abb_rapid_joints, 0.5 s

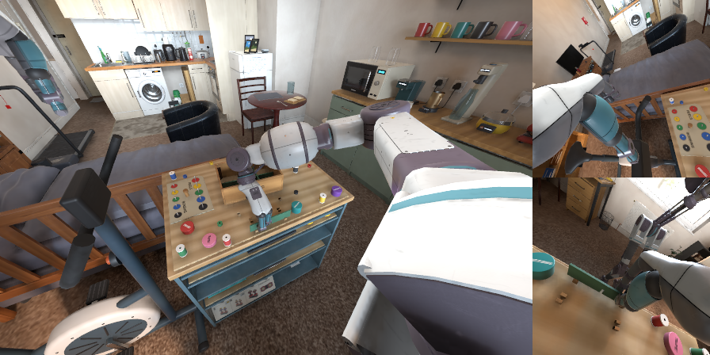R joints 103 69 -99 111 112 -90 -119, 475 -350 54, 0 1 -100, -93 36 0, 0, tips 22 49 154, 30 70 154, 6 70 155. L joints 109 11 -47 83 41 -109 47, 832 -41 491, 0 0 -100, -100 0 0, 119, tips 22 14 152, 30 -130 154, 6 -130 154. Torso joints 470. Camera 180 -62 620, 52 -56 -64, -73 -68 0
T_ROB_R: MoveAbsJ [102.9,68.6,-99.0,111.2,112.4,-90.4,-119.2], vmax, fine, tool0;
T_ROB_R: g_MoveTo 0.4;
T_ROB_R: Set_thumb [21.8,48.8,153.6];
T_ROB_R: Set_index [29.9,69.6,154.4];
T_ROB_R: Set_middle [6.2,69.6,154.9];
T_ROB_L: MoveAbsJ [108.6,10.7,-47.0,82.7,41.1,-108.8,46.8], vmax, fine, tool0;
T_ROB_L: g_MoveTo 119.0;
T_ROB_L: Set_thumb [21.5,13.5,151.9];
T_ROB_L: Set_index [29.9,-129.6,153.6];
T_ROB_L: Set_middle [5.8,-130.1,154.5];
Set_torso [469.8];

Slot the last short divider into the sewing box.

T_ROB_R: MoveAbsJ [105.6,69.8,-94.4,106.1,118.7,-91.6,-111.3], vmax, fine, tool0;
T_ROB_R: g_MoveTo 0.0;
T_ROB_R: Set_thumb [22.6,59.8,150.3];
T_ROB_R: Set_index [29.6,63.6,152.3];
T_ROB_R: Set_middle [5.6,64.7,153.2];
